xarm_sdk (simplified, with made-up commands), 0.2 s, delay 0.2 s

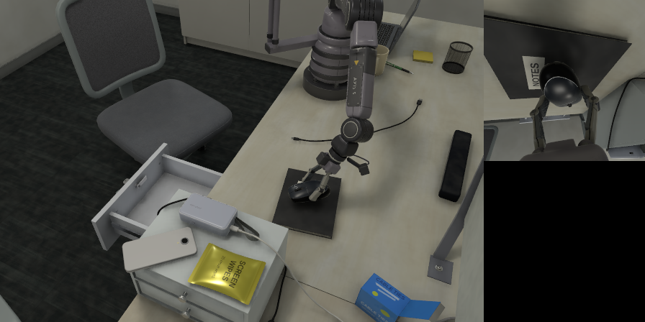R 493 -334 211, -4 -49 -87, 98 -18 6, 55. Camera 1113 -743 996, -68 24 -69, 34 94 -1
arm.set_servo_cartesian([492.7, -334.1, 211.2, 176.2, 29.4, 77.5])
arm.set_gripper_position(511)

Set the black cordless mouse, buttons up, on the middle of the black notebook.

arm.set_servo_cartesian([493.3, -333.5, 202.6, 176.2, 29.4, 77.5])
arm.set_gripper_position(349)
